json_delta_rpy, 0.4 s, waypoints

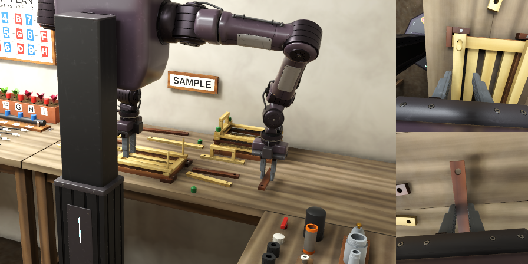R 294 -428 845, 0 0 -100, 2 -100 0, 21. L 221 50 873, 0 1 -100, 100 1 0, 38. Base. Camera -1244 -744 1535, 89 33 -33, 36 -93 4

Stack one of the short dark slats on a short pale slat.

{"right": {"position": {"x": -1.6, "y": 106.5, "z": 78.7}, "rotation": {"roll": -0.1, "pitch": 0.0, "yaw": -0.4}, "grip": 0.01}, "left": {"position": {"x": 62.0, "y": 79.0, "z": 31.0}, "rotation": {"roll": -0.4, "pitch": 0.0, "yaw": -0.3}, "grip": 0.37}, "base": {"forward": 0.7, "left": -0.2, "turn_left": 0.0}}
